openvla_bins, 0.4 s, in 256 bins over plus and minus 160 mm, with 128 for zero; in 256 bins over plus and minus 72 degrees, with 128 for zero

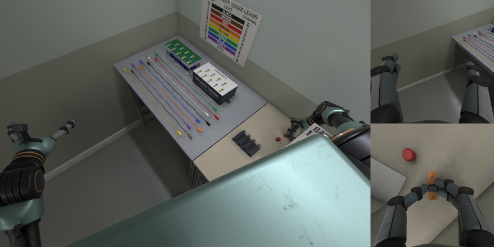R 562 66 874, -10 49 87, 29 -82 49, 15, tips 0 -17 145, 12 13 147, -12 18 146. L -446 7 523, -40 -53 75, 91 -15 38, 126, tips 0 75 145, 12 -74 147, -12 -74 147. Base. Camera 801, 0 -52 -86

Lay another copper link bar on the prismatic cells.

128 128 128 128 128 128 47 128 127 128 128 129 128 128 131 129 128 128 128 128 128 128 255 128 128 128 128 128 128 128 128 128 128 128 128
